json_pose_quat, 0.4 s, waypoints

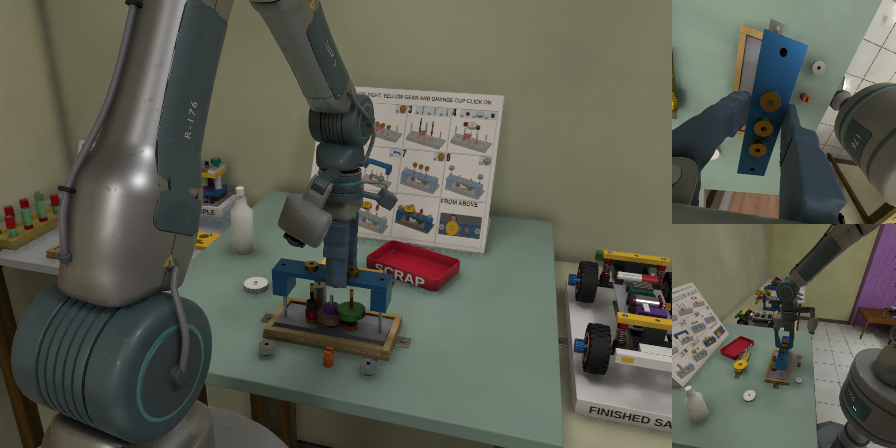R 409 -220 123, -8 3 -100, -93 35 9, 42. Base. Camera -412 -162 579, 91 -6 -40, -7 -100 0
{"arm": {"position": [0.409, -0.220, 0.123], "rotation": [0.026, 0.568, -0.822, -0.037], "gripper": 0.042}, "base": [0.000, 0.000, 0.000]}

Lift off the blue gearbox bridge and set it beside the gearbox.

{"arm": {"position": [0.412, -0.222, 0.156], "rotation": [0.025, 0.568, -0.822, -0.036], "gripper": 0.036}}
